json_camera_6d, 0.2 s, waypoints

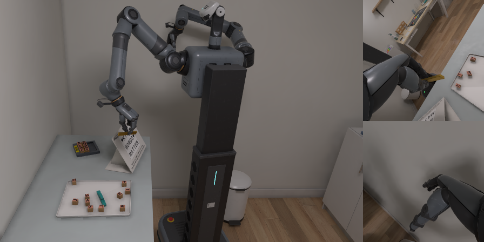R -63 -473 1964, -8 90 42, -32 -43 85, 96, tips 17 -13 122, 29 106 123, 6 107 125, -18 107 121. L -251 49 1435, -9 86 50, -95 -23 22, 0, tips 16 -39 123, 24 -55 124, 6 -45 64, -14 -43 57. Base. Camera 959, 8 -90 -42
{"right": {"position": [-0.063, -0.473, 1.964], "rotation": [-0.944, 0.065, -0.323, -0.319, -0.426, 0.847], "gripper": 0.096, "thumb": [0.017, -0.013, 0.122], "index": [0.029, 0.106, 0.123], "middle": [0.006, 0.107, 0.125], "ring": [-0.018, 0.107, 0.121]}, "left": {"position": [-0.251, 0.049, 1.435], "rotation": [-0.305, 0.456, -0.836, -0.948, -0.233, 0.219], "gripper": 0.000, "thumb": [0.016, -0.039, 0.123], "index": [0.024, -0.055, 0.124], "middle": [0.006, -0.045, 0.064], "ring": [-0.014, -0.043, 0.057]}, "base": [0.000, 0.000, 0.000]}

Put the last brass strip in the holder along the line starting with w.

{"right": {"position": [-0.064, -0.473, 1.964], "rotation": [-0.944, 0.064, -0.324, -0.319, -0.426, 0.847], "gripper": 0.096, "thumb": [0.017, -0.013, 0.122], "index": [0.029, 0.106, 0.124], "middle": [0.006, 0.107, 0.125], "ring": [-0.018, 0.107, 0.121]}, "left": {"position": [-0.279, 0.034, 1.461], "rotation": [-0.440, 0.403, -0.803, -0.895, -0.276, 0.352], "gripper": 0.000, "thumb": [0.018, -0.045, 0.121], "index": [0.023, -0.049, 0.122], "middle": [0.006, -0.044, 0.064], "ring": [-0.013, -0.043, 0.057]}, "base": [0.000, 0.000, 0.000]}
